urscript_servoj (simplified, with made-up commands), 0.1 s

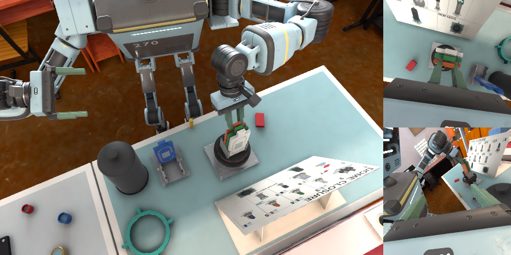R joints 72 41 3 112 -55 90 -10, 422 -222 348, -2 97 -23, 95 -5 -31, 110. L joints 137 41 -90 110 -93 94 -97, 531 190 230, 33 9 -94, 26 -97 0, 23. Torso joints 372. Base. Camera 901 32 951, -47 3 -88, 16 99 -5
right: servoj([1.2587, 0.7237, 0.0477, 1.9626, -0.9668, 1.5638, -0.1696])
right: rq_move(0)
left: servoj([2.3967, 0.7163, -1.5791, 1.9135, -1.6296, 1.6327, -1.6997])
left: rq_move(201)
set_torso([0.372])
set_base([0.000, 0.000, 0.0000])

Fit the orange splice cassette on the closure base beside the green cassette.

right: servoj([1.2566, 0.7239, 0.0486, 1.9635, -0.9668, 1.5637, -0.1700])
left: servoj([2.4001, 0.7125, -1.5803, 1.9160, -1.6303, 1.6406, -1.6967])
left: rq_move(148)
set_base([0.000, 0.000, 0.0001])
